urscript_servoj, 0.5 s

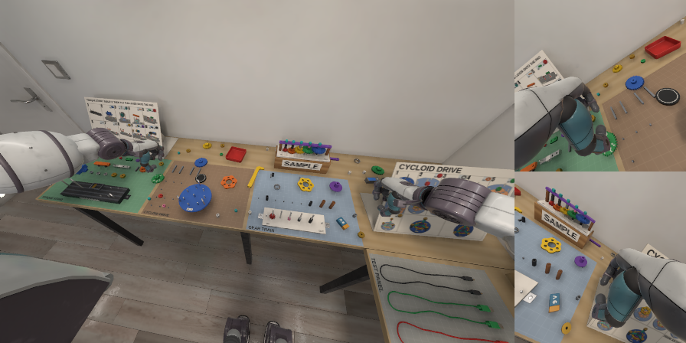R joints 77 86 -92 130 37 -51 64, 502 -382 149, 0 0 -100, 100 0 0, 10, tips 24 37 133, 26 80 135, 9 54 93. L joints 60 84 -73 101 59 -35 33, 605 566 107, 0 1 -100, -100 -1 0, 19, tips 24 -31 134, 25 -85 135, 9 -54 93. Torso joints 554. Base. Head 9 50. Camera 124 11 710, 64 10 -76, 15 -99 0
servoj([1.3447, 1.5015, -1.6071, 2.2763, 0.6467, -0.8833, 1.1255]) # right
rq_move(233) # right
set_thumb([0.024, 0.037, 0.133]) # right
set_index([0.026, 0.080, 0.135]) # right
set_middle([0.009, 0.054, 0.093]) # right
servoj([1.0457, 1.4579, -1.2741, 1.7697, 1.0338, -0.6042, 0.5839]) # left
rq_move(215) # left
set_thumb([0.024, -0.031, 0.134]) # left
set_index([0.025, -0.085, 0.135]) # left
set_middle([0.009, -0.054, 0.093]) # left
set_torso([0.554])
set_base([0.000, 0.000, 0.0000])
set_head([0.1489, 0.8695])

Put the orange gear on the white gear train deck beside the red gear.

set_middle([0.009, 0.055, 0.092]) # right
servoj([1.1293, 1.4189, -1.3341, 1.4569, 1.4477, -0.5437, 0.1031]) # left
set_thumb([0.024, -0.030, 0.134]) # left
set_middle([0.009, -0.054, 0.092]) # left
set_base([0.000, 0.000, -0.0001])
